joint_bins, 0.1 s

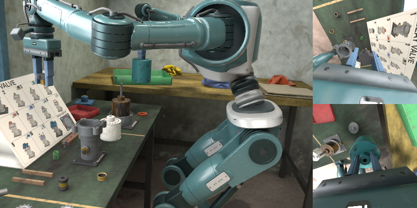R joints 95 74 -82 120 -82 101 -125, 369 -320 901, 0 0 -100, -13 -99 0, 31. L joints 85 47 -73 83 85 -102 100, 527 287 881, 0 0 -100, 90 -44 0, 37. Torso joints 264. Base. Camera 77 1071 1057, 14 -95 -26, -99 -16 5

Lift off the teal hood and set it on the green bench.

119 135 124 129 120 117 121 0 128 128 128 128 128 128 128 75 128 128 128 128
